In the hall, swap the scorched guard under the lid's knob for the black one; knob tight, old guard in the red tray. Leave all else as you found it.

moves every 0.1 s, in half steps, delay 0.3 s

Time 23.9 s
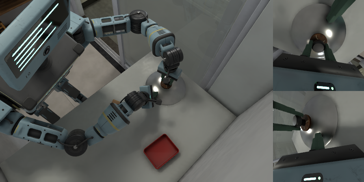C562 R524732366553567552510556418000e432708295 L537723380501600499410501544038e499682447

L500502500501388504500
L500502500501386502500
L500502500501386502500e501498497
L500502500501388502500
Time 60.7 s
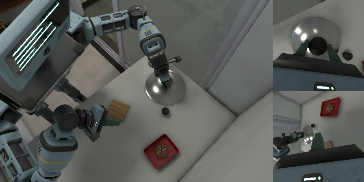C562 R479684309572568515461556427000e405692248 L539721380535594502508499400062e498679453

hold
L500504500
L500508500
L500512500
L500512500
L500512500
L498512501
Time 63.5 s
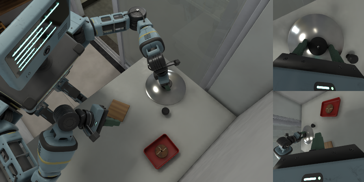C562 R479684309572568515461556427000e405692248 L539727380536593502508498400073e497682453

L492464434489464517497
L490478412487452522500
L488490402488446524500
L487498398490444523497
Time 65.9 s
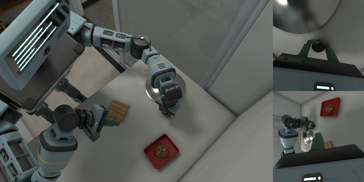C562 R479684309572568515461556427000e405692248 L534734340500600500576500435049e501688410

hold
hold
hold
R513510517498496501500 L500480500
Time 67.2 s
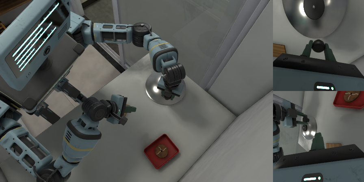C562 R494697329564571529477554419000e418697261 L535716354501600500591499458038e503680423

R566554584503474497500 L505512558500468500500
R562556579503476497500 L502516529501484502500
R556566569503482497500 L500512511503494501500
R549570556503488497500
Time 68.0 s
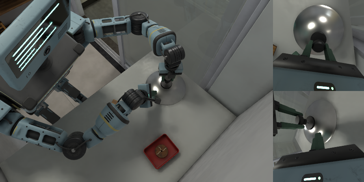C562 R522724364551568552508556418000e432704292 L537718380500600500600500505038e500682445

R500500500
hold
hold
L501504502
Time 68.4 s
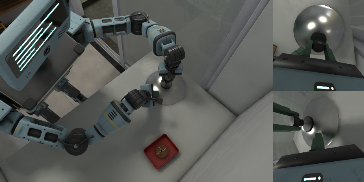C562 R524728366552568552509556418000e433706296 L537718380500600500600500505038e500682445

L501508502
L499512503
L500512500
L500510500
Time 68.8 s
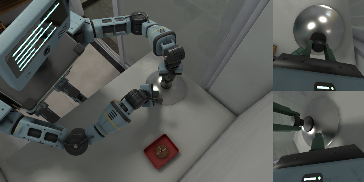C562 R524728366552568552508556418000e432706296 L537718380500600500600500505038e500682445

L500510500
L500510500
L500510500
L500506500
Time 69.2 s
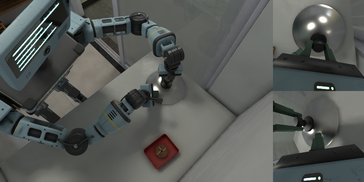C562 R524728366552568552508556418000e432706296 L537721380500600500600500505038e500683446

hold
hold
R500504500
R500508500
R500512500
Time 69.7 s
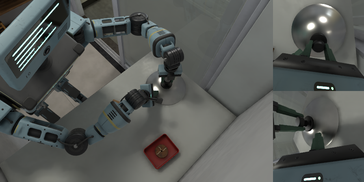C562 R524728366552568552508556418000e432706296 L537722380500600500600500505038e500684446

R500512500
R500514500
R500514500
R500510500
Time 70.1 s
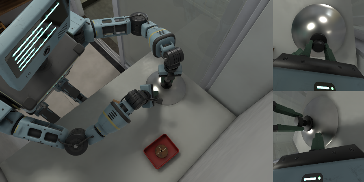C562 R524730366552568552508556418000e432707296 L537722380500600500600500505038e500684446

R502508499
R502510499
hold
hold
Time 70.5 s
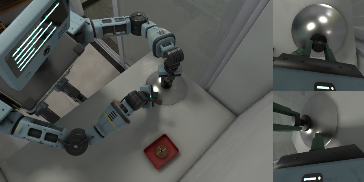C562 R524732366552568552508556418000e432708296 L537722380500600500600500505038e500684446

R502512499 L500502500498520501500
R502514499 L500502500498546501500
L500502500499580503500
L500502500499606503500
L500502500498618501500e500492504
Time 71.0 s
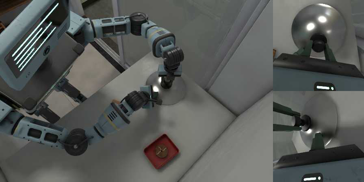C562 R524732366552568552509557418000e432708296 L537722380500600500600500494038e500684446

L498502501499618503500
L498502501499618503500
L498502501499620503500
L498502501499620503500
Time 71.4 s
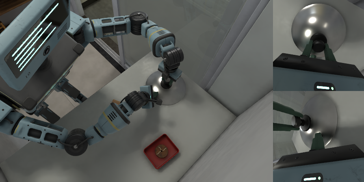C562 R524732366552567552509557418000e432708296 L537722380501600500575500434038e500683446

L498502501499618503500
L498502501499616503500e501490502
L498502501499616503500
L499502503500616504500
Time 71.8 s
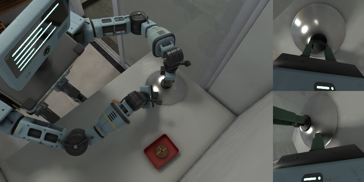C562 R524732366552567552509557418000e432708296 L538722380501600500485500401038e500683446

L499502503500618504500
L499502503500618504500
L499502503500614504500
L499502503500616504500
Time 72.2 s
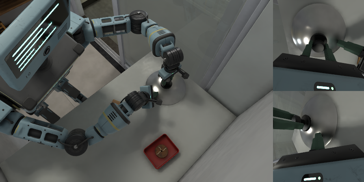C562 R524732366552567552509557418000e432708296 L537722380501600500414501448038e500682447

L499502503500618504500
L499502503500616504500e500494500
L499502503501614504500
L499502503501616504500
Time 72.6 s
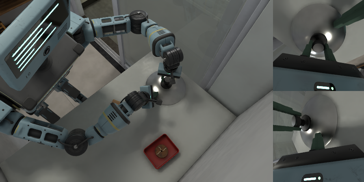C562 R524732366552567552509557418000e432708296 L537722380501600500405501532038e500682447

L499502503501618504500
L499502503501618502500
L501502502501614502500
L501502502501614502500e501494497
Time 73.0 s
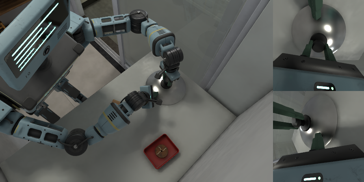C562 R524732366552567552509557418000e432708296 L537722380501600499464501593038e499681447

L501502502501614502500
L501502502501588502500
L501502502501542502500
hold
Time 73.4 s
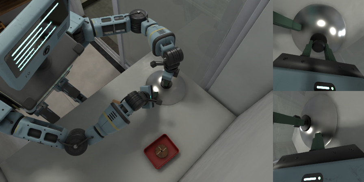C562 R524732366552567552509557418000e432708296 L537723380501600499547500588038e499681447

hold
L501502502501478502510
L501500502503454501500
L500500500503424501500
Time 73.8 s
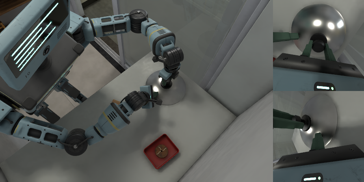C562 R524732366552567552509557418000e432708296 L537723380501600499571500571038e499681447

L502500499500400500500
L502502499500390500500e499498503
L502500499502388499500
L502500499502386499500
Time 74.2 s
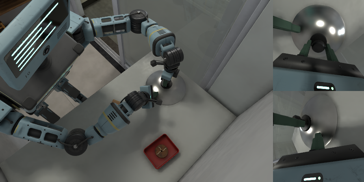C562 R524732366552567552509557418000e432708296 L537722380500600500544500590048e500681447

R502516499 L502502499500386500500
L503502501500386500500
L503502501500386500500
L502502499500388500500e501494502
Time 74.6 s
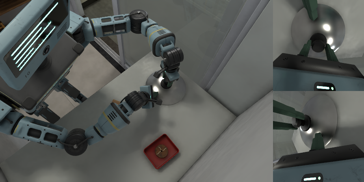C562 R524732366552567552509557418000e432708296 L537722380500600500462500593048e500681447

L500502500502386499500
L500500500502388499500
L502500499500386500500
L502502499500388500500
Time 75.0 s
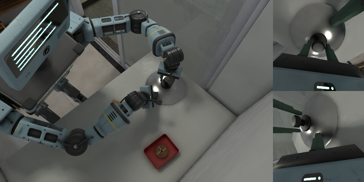C562 R524732366552567552509557418000e432708296 L537723380500600500403500523048e500681447

L503502501500388500500
L502502499500388500500
L503502501503386501500
L502502499503386501500
